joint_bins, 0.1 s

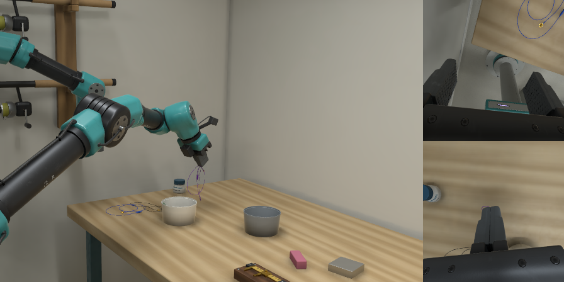R joints -23 66 46 -39 47 36, 899 20 164, 55 2 -83, 5 -100 0, 0. L joints -8 28 94 -22 63 19, 629 278 206, 0 0 -100, 0 -100 0, 94. Camera -269 -1138 521, 71 68 -17, 69 -72 3

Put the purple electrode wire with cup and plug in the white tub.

127 121 129 140 142 114 6 128 128 128 128 128 128 255
